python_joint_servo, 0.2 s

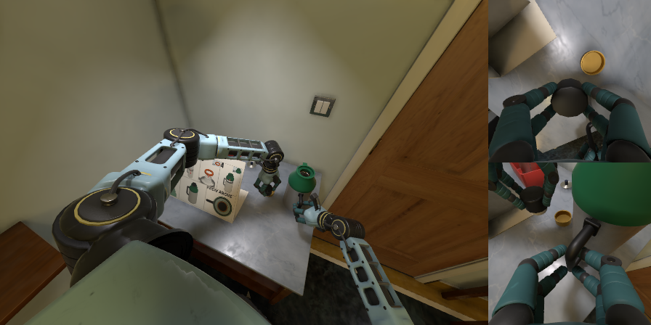R joints 29 6 -47 72 -132 47 -123, 527 100 112, 31 67 -67, 91 -42 0, 5, tips 18 -11 131, 19 11 132, -19 11 131, -19 -11 131. L joints 68 45 -90 81 -103 72 21, 518 258 124, 1 0 -100, 96 -29 1, 33, tips 19 24 130, 19 -25 130, -19 -25 131, -19 25 130. Torso joints 831. Base. Head 40 45. Camera 117 54 734, 54 45 -71, 64 -76 0
right.servo_j([0.508, 0.098, -0.821, 1.264, -2.296, 0.813, -2.147])
right.gripper.move(0.005)
right.move_thumb(0.018, -0.011, 0.131)
right.move_index(0.019, 0.011, 0.132)
right.move_middle(-0.019, 0.011, 0.131)
right.move_ring(-0.019, -0.011, 0.131)
left.servo_j([1.195, 0.794, -1.566, 1.417, -1.804, 1.264, 0.368])
left.gripper.move(0.033)
left.move_thumb(0.019, 0.024, 0.130)
left.move_index(0.019, -0.025, 0.130)
left.move_middle(-0.019, -0.025, 0.131)
left.move_ring(-0.019, 0.025, 0.130)
torso.move(0.831)
base.move(0.000, 0.000, 0.000)
head.move(0.700, 0.786)

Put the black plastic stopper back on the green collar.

right.move_thumb(0.019, -0.011, 0.131)
right.move_index(0.019, 0.011, 0.131)
right.move_middle(-0.019, 0.009, 0.131)
right.move_ring(-0.019, -0.011, 0.132)
left.servo_j([1.233, 0.780, -1.532, 1.400, -1.783, 1.328, 0.551])
left.gripper.move(0.018)
left.move_thumb(0.019, 0.003, 0.122)
left.move_index(0.019, 0.008, 0.115)
left.move_middle(-0.019, 0.009, 0.115)
left.move_ring(-0.019, -0.009, 0.115)
head.move(0.699, 0.785)
